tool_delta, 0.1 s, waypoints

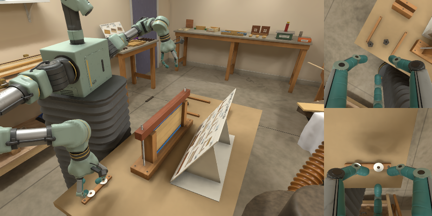R -260 600 480, 0 100 0, -87 0 -49, 44, tips 0 -30 133, 26 15 132, -26 15 133. L 68 382 1204, 31 95 3, 49 -13 -86, 57, tips 0 36 147, 32 -18 147, -31 -18 147. Base. Camera 651, 0 50 87, 100 0 0

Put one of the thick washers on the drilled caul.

R502502522500500500501t500500500i500500500m500500500 L500500500500499499499t500500500i500500501m499500500 B500500500
